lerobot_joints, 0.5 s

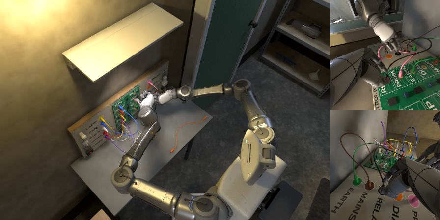R joints 58 57 -77 85 -33 1 41, 788 -178 176, 88 1 -47, -1 100 0, 8, tips 16 34 134, 17 68 135, 7 47 80, -11 43 71. L joints 69 35 -69 97 21 -39 -11, 781 -53 286, 88 1 -47, 0 100 1, 8, tips 16 -33 134, 17 -68 136, 7 -47 80, -11 -43 71. Torso joints 808. Base. Camera 113 529 1492, 35 -43 -83, -72 -69 6
{"right_j1.pos": 58.2, "right_j2.pos": 57.1, "right_j3.pos": -76.8, "right_j4.pos": 84.6, "right_j5.pos": -33.4, "right_j6.pos": 0.9, "right_j7.pos": 40.6, "right_grip.pos": 7, "right_thumb_x.pos": 15.8, "right_thumb_y.pos": 33.5, "right_thumb_z.pos": 133.9, "right_index_x.pos": 16.5, "right_index_y.pos": 67.5, "right_index_z.pos": 135.2, "right_middle_x.pos": 6.9, "right_middle_y.pos": 47.1, "right_middle_z.pos": 80.0, "right_ring_x.pos": -10.6, "right_ring_y.pos": 43.2, "right_ring_z.pos": 71.1, "left_j1.pos": 69.1, "left_j2.pos": 34.6, "left_j3.pos": -69.2, "left_j4.pos": 96.9, "left_j5.pos": 21.1, "left_j6.pos": -39.1, "left_j7.pos": -11.0, "left_grip.pos": 8, "left_thumb_x.pos": 15.7, "left_thumb_y.pos": -33.0, "left_thumb_z.pos": 134.2, "left_index_x.pos": 16.7, "left_index_y.pos": -67.7, "left_index_z.pos": 135.8, "left_middle_x.pos": 6.9, "left_middle_y.pos": -47.0, "left_middle_z.pos": 79.9, "left_ring_x.pos": -10.6, "left_ring_y.pos": -43.3, "left_ring_z.pos": 71.3, "t1.pos": 808.5, "forward.pos": 0.0, "left.pos": 0.0, "turn_left.pos": 0.0}

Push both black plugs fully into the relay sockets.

{"right_j1.pos": 58.2, "right_j2.pos": 57.0, "right_j3.pos": -76.7, "right_j4.pos": 84.5, "right_j5.pos": -33.4, "right_j6.pos": 1.0, "right_j7.pos": 40.6, "right_grip.pos": 0, "right_thumb_x.pos": 16.3, "right_thumb_y.pos": 39.9, "right_thumb_z.pos": 134.0, "right_index_x.pos": 16.9, "right_index_y.pos": 59.9, "right_index_z.pos": 135.3, "right_middle_x.pos": 6.8, "right_middle_y.pos": 47.1, "right_middle_z.pos": 79.6, "right_ring_x.pos": -10.6, "right_ring_y.pos": 43.9, "right_ring_z.pos": 71.7, "left_j1.pos": 69.1, "left_j2.pos": 34.6, "left_j3.pos": -69.2, "left_j4.pos": 96.9, "left_j5.pos": 21.1, "left_j6.pos": -39.1, "left_j7.pos": -11.0, "left_grip.pos": 0, "left_thumb_x.pos": 16.9, "left_thumb_y.pos": -41.5, "left_thumb_z.pos": 134.2, "left_index_x.pos": 18.0, "left_index_y.pos": -55.7, "left_index_z.pos": 135.6, "left_middle_x.pos": 6.9, "left_middle_y.pos": -47.1, "left_middle_z.pos": 80.1, "left_ring_x.pos": -10.6, "left_ring_y.pos": -43.3, "left_ring_z.pos": 71.5, "t1.pos": 808.4, "forward.pos": 0.0, "left.pos": 0.0, "turn_left.pos": 0.0}
